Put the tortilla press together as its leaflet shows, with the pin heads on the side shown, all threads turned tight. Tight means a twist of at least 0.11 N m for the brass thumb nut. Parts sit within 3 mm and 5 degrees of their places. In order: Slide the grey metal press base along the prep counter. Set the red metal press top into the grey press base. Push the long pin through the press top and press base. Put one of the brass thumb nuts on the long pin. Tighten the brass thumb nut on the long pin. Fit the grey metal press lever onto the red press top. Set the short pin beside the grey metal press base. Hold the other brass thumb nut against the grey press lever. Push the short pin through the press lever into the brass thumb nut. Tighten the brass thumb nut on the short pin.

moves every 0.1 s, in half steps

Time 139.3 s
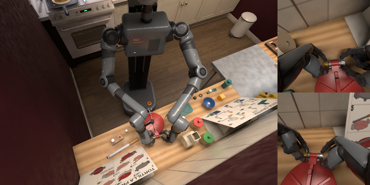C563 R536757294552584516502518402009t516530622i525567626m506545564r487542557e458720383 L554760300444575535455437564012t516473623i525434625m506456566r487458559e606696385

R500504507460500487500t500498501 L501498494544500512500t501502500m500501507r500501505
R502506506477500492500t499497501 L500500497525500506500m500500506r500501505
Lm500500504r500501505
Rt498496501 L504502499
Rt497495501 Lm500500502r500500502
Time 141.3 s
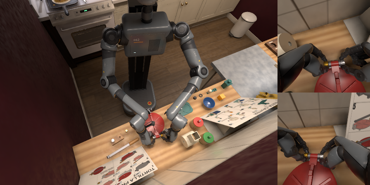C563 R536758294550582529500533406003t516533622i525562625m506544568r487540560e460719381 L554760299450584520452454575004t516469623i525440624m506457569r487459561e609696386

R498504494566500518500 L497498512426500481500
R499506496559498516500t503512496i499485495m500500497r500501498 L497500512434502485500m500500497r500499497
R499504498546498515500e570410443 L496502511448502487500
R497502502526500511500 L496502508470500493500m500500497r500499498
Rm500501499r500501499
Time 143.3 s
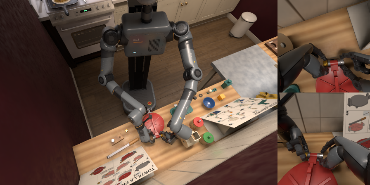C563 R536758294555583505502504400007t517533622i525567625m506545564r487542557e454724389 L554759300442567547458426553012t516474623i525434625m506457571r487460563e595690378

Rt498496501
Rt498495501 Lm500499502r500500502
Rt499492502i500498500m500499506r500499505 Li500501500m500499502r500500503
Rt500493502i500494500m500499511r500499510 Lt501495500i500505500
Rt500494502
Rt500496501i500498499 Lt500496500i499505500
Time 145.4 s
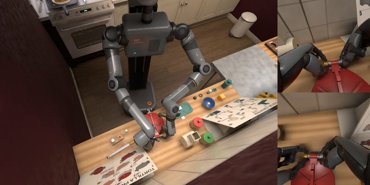C563 R536758293541569560495568427004t516534622i525563625m506545564r486542556e477698365 L554760300459589480450497587004t517468623i525439625m506455564r487459557e619704400

Lt502487496
Lr500499499
hold
Rt501506499i499492498 Lt501494498i499508497
R499502506497500500500t500501500i500500501 L500502503503500500500t500499500i500501500r500500501
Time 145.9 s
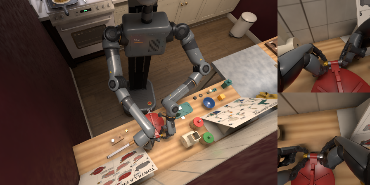C563 R536757293541568560494568427004t516534623i525564625m506545564r486542556e478698365 L554760300459589480450497587005t517468623i525438625m506455564r486457556e619704400

R498502507485500496500t500499500i500501500 L502502499515500504500t500501500i500499500e498480481
R498502507466498491500t500498500i500501500e437572539 L502500493537500510500t500502500i500499500
R498500507449500485500t500497500i500501499 L504500489558498514500t500503500i500499499e472466449
R498500507434502482500 L506500488574498519500t499504500i500498499e443476437
R499498508433500480500i500501499 L503498490577500520500t499503500i500498500
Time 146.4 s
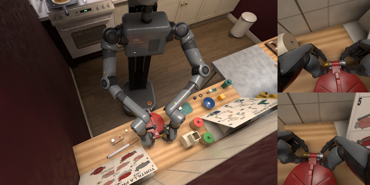C563 R536758294547581534499539408008t516531623i525566625m506545564r486542556e462715376 L554761300450585515451458577010t516472623i525436624m506455564r486457557e613698390

R499498508442500483500t500498500m500499503r500499503 L500496493566502518500t500502500
R500502507452500486500t500498500 L500498493554502515500t500501500i500499500m500501502r500501501
R502504506469500488500 L500500497534500509500i500499500m500501505r500501504
R502506503486500495500t499497501 Lt500500501m500500506r500502506
Rt498496501 L503502498m500500506r500501505
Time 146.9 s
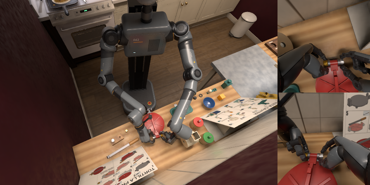C563 R536757294556583505502505400008t518531622i525567625m506544567r487541559e454724389 L554759300441566547459426553012t516473623i525433625m506456569r487459562e595691378

Rt497496501
hold
Rt498494502m500500506r500499505 Lt501499500i500501500m500500504r500500503
Rt499499502i499497501m500500508r500499508 Lt501495500i500505500
Rt500500501
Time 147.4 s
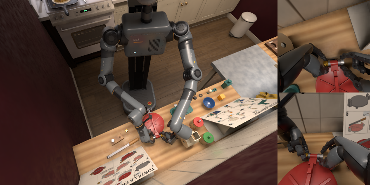C563 R536757294556583505502505400006t517532623i525566625m506544573r487540565e454724389 L554759300442567546458426553008t517470624i525436625m506456575r487459566e595691378

Rt500502501i500495500r500500503 Lt500495500i500502500
Rt499497500i500497499 Lt500495500i500499500
Rt500503499i499492497m500500499r500500499 Lt500496499i499505499
Rt501509497i499486495m500500497r500500497 Lt501492497i499511497m500500497r500500498
Rt501512496i499483494 Lt502487495i499517494r500500497
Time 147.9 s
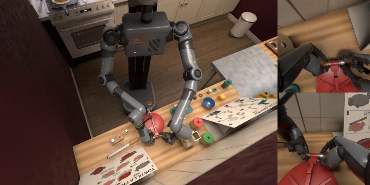C563 R536758294555583505502505400003t517534622i525564625m506544573r487540565e454724389 L554760299442567546458426553004t517468623i525438625m506456573r487459565e595691378

Ri499484495m500500497r500500497 Lt502486495m500500497
R500502500511500502500m500500497r500500497 L501498502486500495500t502485495i499515494m500500497r500500497
R500500497528500507500m500500497r500500497 L501498504466500491500i499515495m500500497r500500497
R502502496540500513500m500500497r500500497 L502498506452500489500m500500497
R501502494555500517500 L502498509438500484500m500500497r500500497
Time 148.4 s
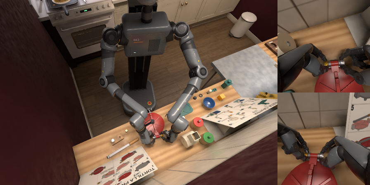C563 R536758294551583524501527404003t517534622i525563625m506544568r487540560e457720382 L554760299447581526453447571004t516468623i525439625m506456569r487459561e607695385

R500502493564500519500m500500497r500501497 L498500511427500479500
R500502493560498517500 L497500512430502483500t503484495m500500497r500499497
R499504496554498515500t502513496i499485495m500500497r500501498e578410437 L498502511439502485500e532538556
R499502498538500511500 L497502510457502489500m500500497r500499498e517528540
R498500501518500507500 L498502507479500496500e506516521
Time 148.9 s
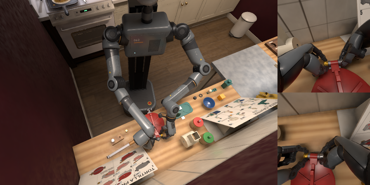C563 R536758293541568560495568427003t517534622i525563625m506544565r487542557e476699365 L554760300459589481451496587004t516467623i525439625m506456565r487458557e619704400

R498500504m500501499r500501499
hold
hold
R498502504497500500500t501506499i499492498 Lt501493498i499508497
R498502504493500498500t500499500i500499500m500499500 L500502500506500501500t500501500i500501500
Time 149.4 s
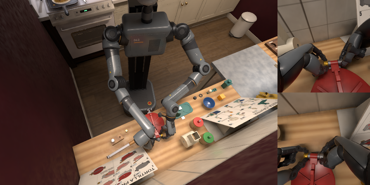C563 R536758293541569559495567426004t517533623i525564625m506545564r486543557e477698365 L553760300459589480450496587004t516467623i525438625m506456564r487458557e619705401

R498502507476498495500t500499500i500501500 L502502496528500507500i500499500
R498502507457500489500t500498500i500501500e427582549 L504500492550500513500t500502500i500499500
R496500508441500484500t500498500i500502500 L504500489568498517500t500503500i500499499
R498498507433500480500t500498500 L503500488576500518500t499503500i500498500
R500498507438500481500r500499501 L502498489569500519500t499504500i500497500
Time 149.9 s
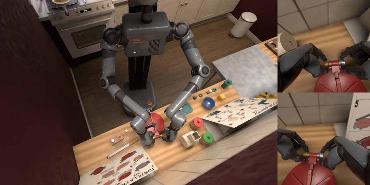C563 R536758294550583524501528404008t517531623i525567626m506544564r486542557e460716378 L554760300447581527454446571009t516471623i525435625m506456564r487458557e611696388

R500500507448500484500t500498500m500500502 L501498492558500517500t500503500
R503502508460500487500r500499501 L502500496544500512500t500502500m500500502r500501502
R502504506477500492500t499498500m500500501r500500501 L499498498525500506500t501501500m500500506r500501505
Rt498497501 Lm500501507r500502506
R504502502t498495501 Lm500500507r500501506
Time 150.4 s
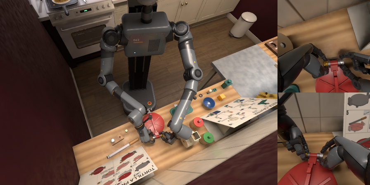C563 R536758294555583505502505400006t518532622i525567626m506544565r487542558e454724389 L554759299441566546458426553012t517474623i525433625m506456570r487460562e595690378

Lm500500505r500500505
Rt498494501
Rt498493502 Lm500500502
Rt499492502i499493499m500500510r500499509 Lt500497501i499506500r500500501
Rt499493502
